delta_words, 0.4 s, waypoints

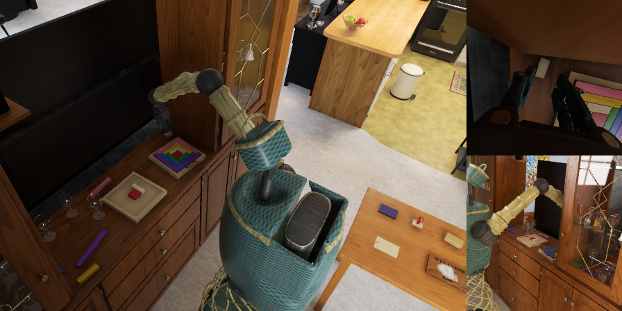R -287 1321 1558, 14 98 13, 75 -2 -66, 42. Base. Camera 2307, 6 70 71, 100 -8 0

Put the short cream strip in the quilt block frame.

R right 4 away 14 tipaway 2 cw 4
